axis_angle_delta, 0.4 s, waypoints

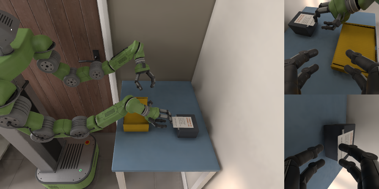R 791 -95 78, 82 -1 -58, 58 -1 82, 29, tips 18 -23 146, 18 22 147, -18 23 147, -18 -23 147. L 673 110 161, 24 -68 -69, -96 -26 -8, 55, tips 19 36 147, 18 -35 147, -18 -36 146, -18 36 146. Base. Camera 626 -654 852, 2 71 -70, 100 -1 2

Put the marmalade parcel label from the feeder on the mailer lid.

right position: 1.0 0.0 0.0; rotation: 0.26 -0.96 -0.02 0.3; gripper: 2.0; thumb: 0.0 0.4 0.0; index: 0.0 -0.6 0.0; middle: 0.0 -0.5 0.0; ring: 0.0 0.5 0.0
left position: 0.0 0.0 0.0; gripper: 5.6; index: 0.0 0.0 0.0; middle: 0.0 0.0 0.0; ring: 0.0 0.0 0.0
base: 0.0 0.0 0.0
